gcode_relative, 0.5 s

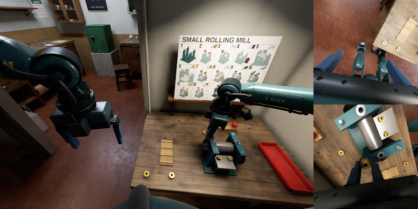R 417 -285 150, 0 0 -100, -90 44 0, 24. L 330 130 270, -1 0 -100, 0 -100 0, 110. Base. Camera 115 -10 554, 78 -9 -61, -12 -99 0

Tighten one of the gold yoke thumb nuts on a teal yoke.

T1 G91 G1 X0.0 Y0.0 Z0.0 A0.0 B0.0 C9.9 S38.8
